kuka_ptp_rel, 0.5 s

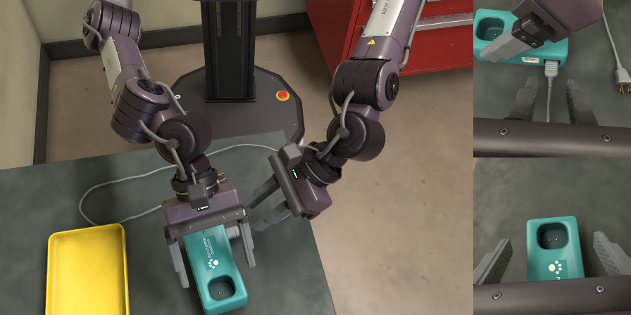R joints 77 0 -34 39 -48 -50 60, 808 -18 64, 67 21 -71, 30 -96 0, 94. L joints 109 21 -119 56 -30 46 82, 714 46 62, 21 -67 -71, -95 -30 0, 33. Torso joints 521. Camera 1090 9 786, -56 1 -83, 1 100 0

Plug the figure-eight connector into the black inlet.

R: PTP_REL {A1 -0.61, A2 1.80, A3 6.03, A4 9.50, A5 -11.69, A6 -7.46, A7 8.07}
L: PTP_REL {A1 2.75, A2 2.26, A3 -0.51, A4 1.66, A5 -1.37, A6 1.68, A7 -0.42}
